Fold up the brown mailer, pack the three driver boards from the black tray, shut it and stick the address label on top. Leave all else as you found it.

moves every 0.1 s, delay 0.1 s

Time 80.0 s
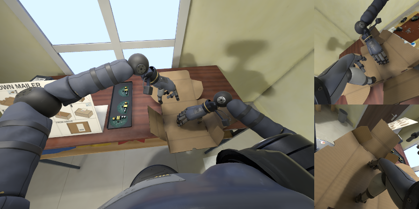C554 R549642320497600502401497489096t516488622i521606624m504607625r488607622l472604602e624594266 L513603333500600500401500483078t521496627i522394624m504413626r487425622l475444606e418563297 E484554

Lt494516496m500481500r501475501l497454498
Lr501487498
Lt499503499r501492498l501491496
Ll500496498
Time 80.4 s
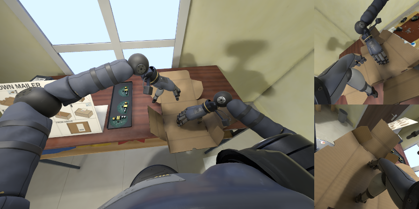C554 R549642320497600502401497489096t516488622i521606624m504607625r488607622l472604602e624594266 L513603333500600500401500483096t515512623i521394624m504394626r488395622l472397603e418563297 E484554

hold
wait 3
Rm496503500
hold
Rm496503501
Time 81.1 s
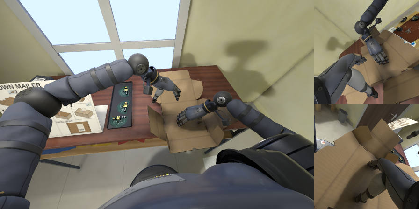C554 R549642320497600502401497489096t515488622i521606624m504607624r488607622l472604602e624594266 L513603333500600500401500483096t515512623i521394624m504394626r488393621l472396602e418563297 E484554

hold
hold
hold
hold
Rm496503502
hold
hold
hold
Rm496503502
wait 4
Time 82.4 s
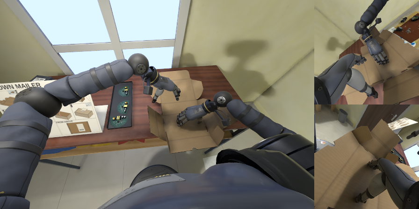C554 R549642320497600502401497488096t515488622i521606624m504607625r488607622l472604602e624594266 L513603333500600500401500483096t515512623i521394624m504394626r488393621l472396602e418563297 E484554

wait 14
Rm496503501
hold
hold
hold
hold
hold
hold
hold
hold
hold
hold
Rm496504501
hold
hold
hold
hold
hold
hold
hold
hold
hold
L499506506497500500500t500490501i500509501m500505499r500506500l500503502
L498510508495501499500t500483501i500516501m500512499r500513500l500509505
L497512509494501499500t500485501i500514501m500512500r500512500
L497511509494501499500t500487500i500512500m500513500r500512500l501509504
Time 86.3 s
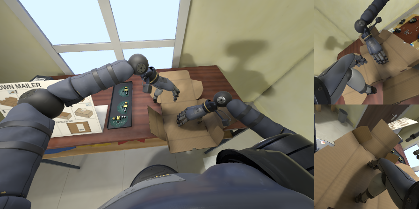C554 R549642320497600502401497488096t515488622i521606624m504607625r488607622l472604602e624594266 L513606334501600495401500484075t515497624i521409625m504405625r488405621l472403606e419565297 E484554

L497511509495501499500t500486500i500512500m500513500r500512500l501509503
L497512508495501499500t500487500i500511500m500512500r500512500l501510502
Rm496503501 L497512508494501499500t500488500i500512500m500512500r500512500l500512501
L497511509494501500500t500497500i500505500m500512500r500511500l500511500
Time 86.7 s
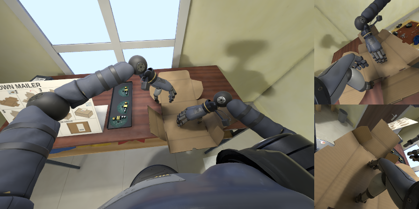C554 R549642320497600502401497488096t515488622i521606624m504607625r488607622l472604602e624594266 L511610337502599486401500485045t515482624i521424626m504421625r488420621l473417610e422569297 E484554

L498512508495501500500t500499500i500505500m500505500r500505500l500509500
L498512506495500499500t500498500m500504500r500504500l500503500
L498511505l500502500
L499510504t500496499i500503499
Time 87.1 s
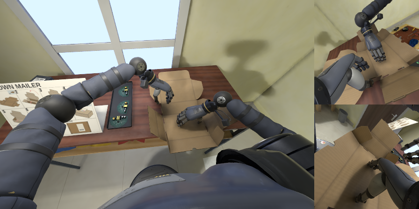C554 R549642320497600502401497488096t516488622i521606624m504607625r488607622l472604602e624594266 L511615338503598480401500486036t515479624i521429626m504428625r488427621l473425610e424571297 E484554

L500510502499500500500t500499500i500500499
L500510501i500499500
L500510501
L499510501
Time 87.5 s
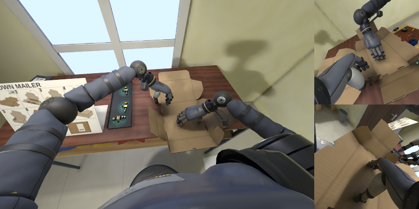C554 R549642320497600502401497488096t515488622i521606624m504607625r488607622l472604602e624594266 L511618338503598479401500486035t515478624i521428625m504429625r488428621l473426609e425574297 E484554

L499510501e499501499
L500510501
L500509501
L500510501
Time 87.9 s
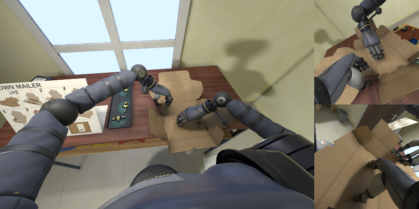C554 R549642320497600502401497488096t515488622i521606624m504607625r488607622l472604602e624594266 L511622337503598479401500486035t515478624i521428625m504429625r488428621l473426609e425575296 E484554

L500509501
L500510500
L500510500
L500510500t500496500i500504500m500504500r500504500l500503500
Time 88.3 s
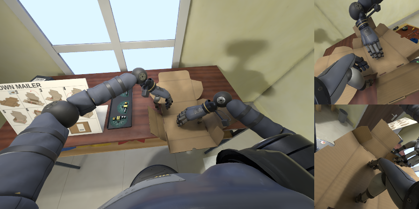C554 R549642320497600502401497488096t515488622i521606624m504607625r488607622l472604602e624594266 L511626336503598480401500486035t515478624i521428625m504429625r488428621l473426609e424577296 E484554

L500511500t500495500i500505500r500505500l500504500
L500513499t500495500i500505500m500505500r500505500l500504500
L500513498t500496500i500505500m500505500r500505500l500505500
L500511499t500496500i500505500m500505500r500505500l500505500
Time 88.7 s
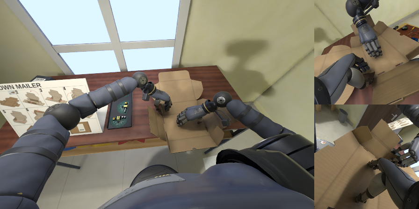C554 R549642320497600502401497488096t515488622i521606624m504607625r488607622l472604602e624594266 L511631334503598480401500486023t515472624i521434625m504435625r488434622l472431610e424580295 E484554

L501509501t500496500i500505500m500505500r500505500l500505500
L502507502t500496500i500505500m500505500r500505500l500506500
L503504502t500496500i500505500m500505500r500505500l500506500
L502502502t500496500i500505500m500505500r500505500l500506500
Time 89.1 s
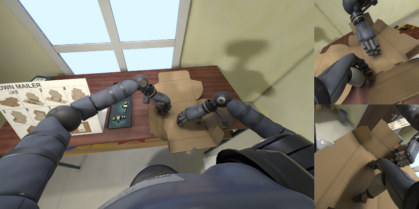C554 R549642320497600502401497488096t515488622i521606624m504607625r488607622l472604602e624594266 L512633334503598480401500486012t515468624i521441626m504441625r488441622l472438610e425581294 E484554

L502502502t500495500i500505500m500505500r500505500l500506500
L503502503t500495500i500506500m500505500r500505500l500506500
L501502503t500495500i500506500m500505500r500505500l500505500
Lt500495500
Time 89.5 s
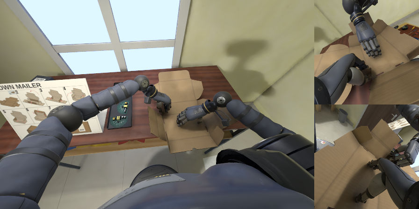C554 R549642320497600502401497488096t515488622i521606624m504607625r488607622l472604602e624594266 L513633334503598480401500486001t515463625i521447626m504447625r488447622l472446610e426581294 E484554

Lt500493498i500505498m500501499r500505500l501505500
L499502501501500500500t502480492i499510495m500504497
Rm497503502 L500504497506500502500t504469484i498516491m500507495r501504498
L501505491511500504500t504468483i498517491r501506497l501502499e486492499
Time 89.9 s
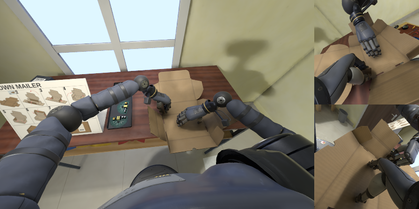C554 R549642320497600502401497488096t516488622i521606624m504607625r488607622l472604602e624594266 L513633333502599484401500486000t516461624i523448625m504448624r487450622l472449610e424581294 E484554

L501507488514501505500t504468483i496519491m501508496l501503499
L501509488513501505500i495518492r501504498
Rm496503501 L501512488512500504500i497519491r501505498
L500514489512500504500i497520491r501504498l500501499
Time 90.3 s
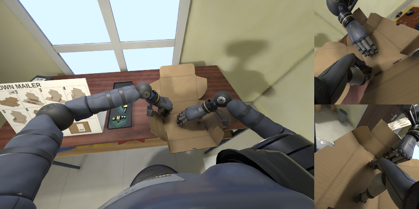C554 R549642320497600502401497489096t516488622i521606624m504607625r488607622l472604602e624594266 L513635329495600506401496487000t516460624i521448626m505449624r488451621l473451609e420577294 E484554

L499516490511500504500
L499517491511500504500
L499519492511500505500
L498520493511501505500
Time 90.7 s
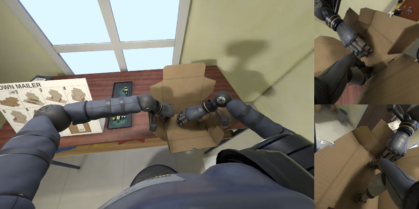C554 R549642320497600502401497489096t515488622i521606624m504607625r488607622l472604602e624594266 L514639326489596525401493486000t515460624i521447626m505449624r488451621l473452608e419579293 E484554

L498520494511501504500
L498519496510500504500t504470485i499522490m499507498r500502499
L498517498505500503500t504468484i499519491m499507497
L497517499
